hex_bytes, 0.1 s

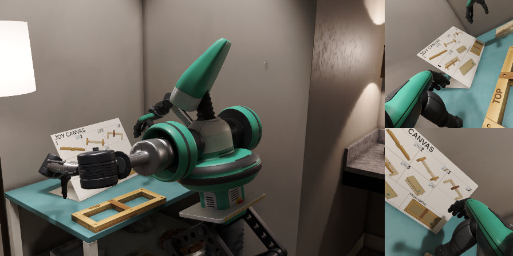R -219 471 1763, -9 99 5, -87 -10 48, 80, tips 15 -1 124, 21 94 125, 4 94 125, -12 95 122, -28 94 107. L -461 549 1351, -6 92 39, 16 39 -90, 80, tips 15 1 125, 21 -94 126, 4 -94 125, -13 -94 122, -27 -95 107. Base. Camera 676, 0 23 97, 100 -1 0

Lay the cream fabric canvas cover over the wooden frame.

8008008008008008002AF8008008008008008008008008008008008008008008008008008008008008002B98008008008008008008008008008008008008008008007B383678F
